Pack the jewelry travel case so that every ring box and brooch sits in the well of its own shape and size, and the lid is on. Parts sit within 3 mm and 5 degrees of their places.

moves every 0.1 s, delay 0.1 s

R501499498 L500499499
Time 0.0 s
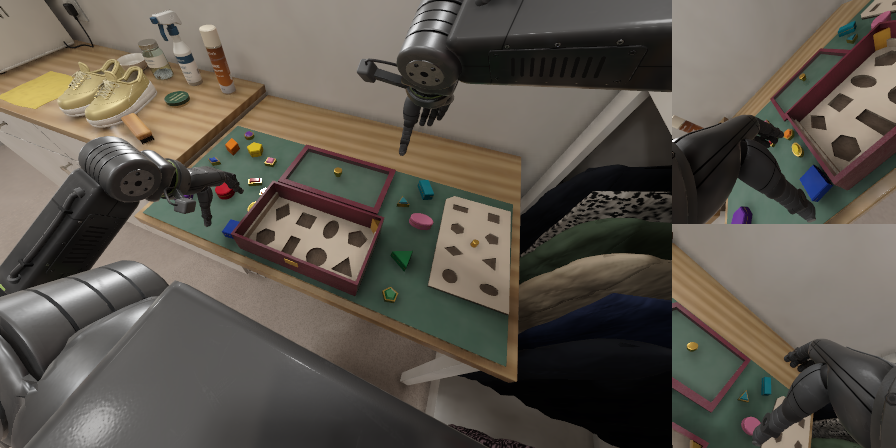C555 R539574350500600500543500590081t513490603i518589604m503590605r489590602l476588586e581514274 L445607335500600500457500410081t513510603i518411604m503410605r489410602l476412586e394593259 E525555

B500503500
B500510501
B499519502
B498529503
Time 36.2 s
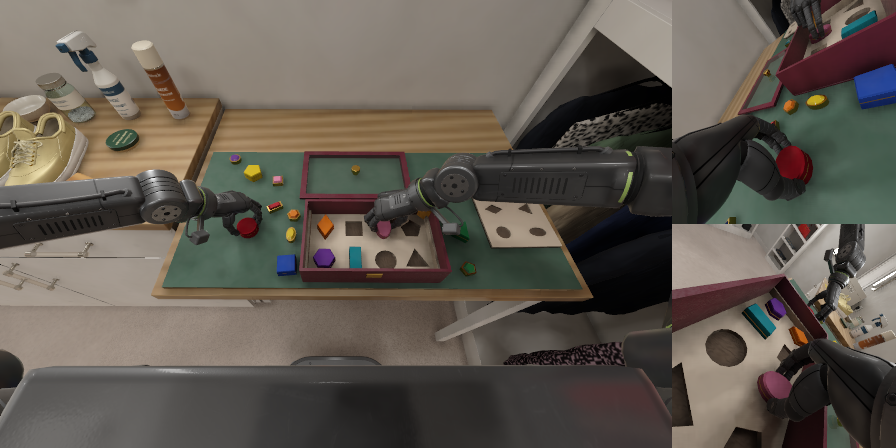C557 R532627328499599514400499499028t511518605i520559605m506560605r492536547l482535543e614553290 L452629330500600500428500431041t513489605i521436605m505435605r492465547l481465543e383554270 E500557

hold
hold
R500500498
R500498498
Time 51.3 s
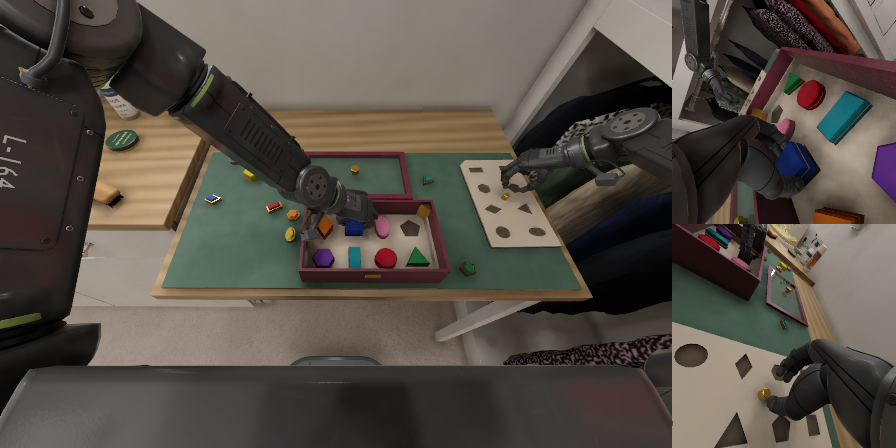C557 R614621353500600500412500548026t513520604i520559605m505559605r492534556l482533550e624555274 L515625329499596527400499500035t513486605i520438605m505438605r492465547l481464542e451521307 E500557

L499507499
L499508500
hold
hold
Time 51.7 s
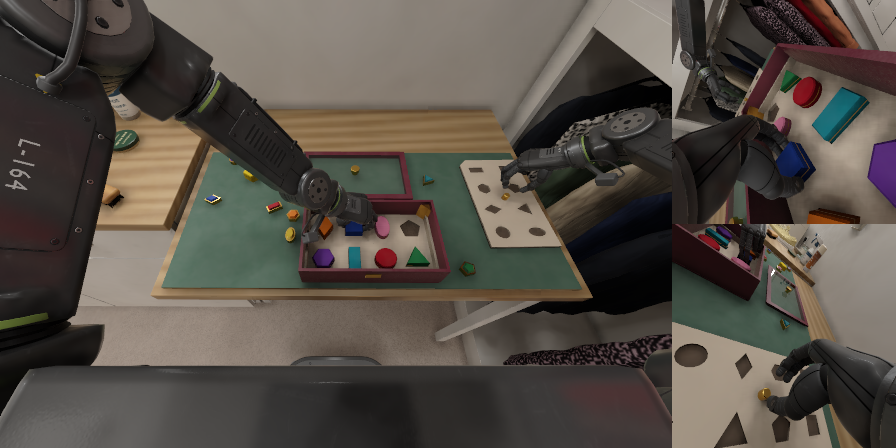C557 R614621353500600500412500548026t513520604i520559605m505559605r492534556l482533550e624555274 L515628329499596527400499500035t513486605i520438605m505438605r492465547l481464542e452523308 E500557

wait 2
L499500498t500492499i500504499m500504499r500499500
Lt500499500i500501500m500501500r500499500
L499500499t500501500i500499500m500499500r500501500
L499499499t500501500i500498500m500498500r500501500
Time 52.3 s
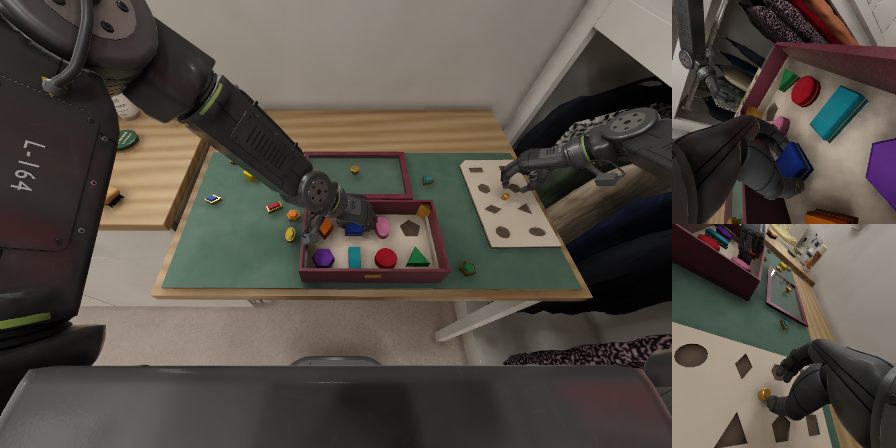C557 R614621353500600500412500548026t513520604i520559605m505559605r492534556l482533550e624555274 L515628329499596527400499500037t513487605i520438605m505437605r492464547l481464542e452524308 E500557

L499498499t500501500i500498500m500498500
L499495499t500499500i500499500m500499500
L498482500t500504500i500495500m500495500
L493468503500502499500t500507500i500492500m500492500r500501503l500501501
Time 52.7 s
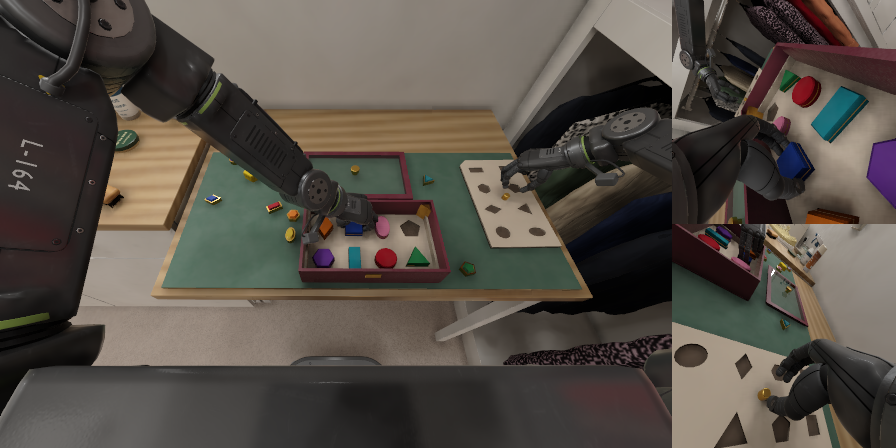C557 R614621353500600500412500548026t513520604i520559605m505559605r492534556l482533550e624555274 L515626329499596527400499500041t513488605i520435605m505435605r492465547l481464542e452522307 E500557

L478458513500504499500t500506500l500501503
L461456523500506499500t500503500r500501506l500501504e433495488
L445465535500507500500e411522489
L434477543500507500500l501501504e404550488
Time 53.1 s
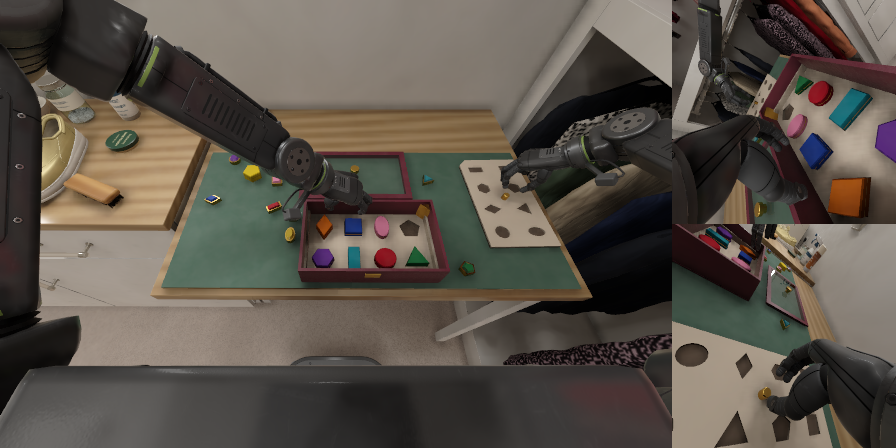C557 R613621353499600500412500548026t513520604i520559605m505559605r492534556l482533550e624555275 L505613335503596527400501507053t513494605i520428605m505428605r492467553l481466546e432519303 E500557

L426490548501506501500r500500503l501501504e413564485
L422497549501505501500e434560483
L423500548500506501500e456551485
L425500546500507500500e474539490
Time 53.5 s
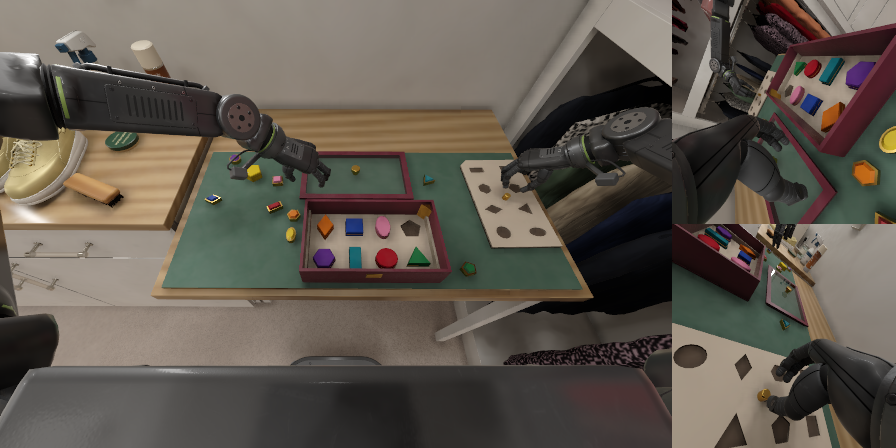C557 R614621353500600500412500548026t513520604i520559605m505559605r492534556l482533550e625555274 L481610351504596527401500514054t513494605i520428605m505428605r492467555l482467550e408538298 E500557

L427502546500507500500e488532496
R499499499 L429506545500507500500e500529503
L435513542501506500500e510528510
Re499502502 L444519536501506500500e518532514
